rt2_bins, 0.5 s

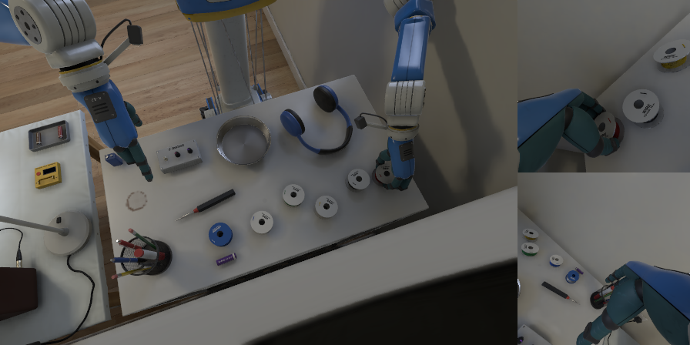R 549 -293 249, 0 0 -100, 100 0 0, 72, tips 15 -12 123, 16 105 124, 6 43 75. L 694 229 19, 0 0 -100, -100 -3 0, 34, tips 15 -20 124, 21 -70 125, 4 -67 124. Base. Camera 827 -146 708, -34 9 -94, 31 95 -2

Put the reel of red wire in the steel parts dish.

0 113 111 111 128 128 128 113 128 139 129 128 117 129 128 128 128 125 124 153 128 128 128 206 128 128 128 128 128 128 128 128 128 128 128 128
